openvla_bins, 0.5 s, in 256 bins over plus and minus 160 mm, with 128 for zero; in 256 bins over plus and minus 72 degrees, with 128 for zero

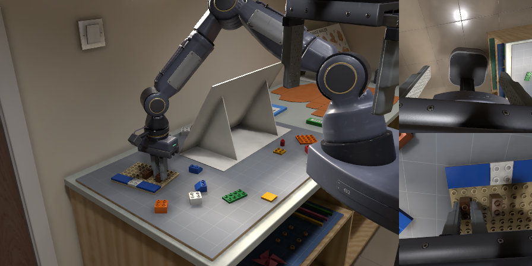R -114 120 1098, 3 92 40, -86 -18 47, 14. L 147 -50 418, 3 92 39, -56 -31 77, 110. Base. Camera 577, -3 -92 -39

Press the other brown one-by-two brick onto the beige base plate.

129 133 131 128 128 128 1 128 128 128 128 128 128 255 128 128 128
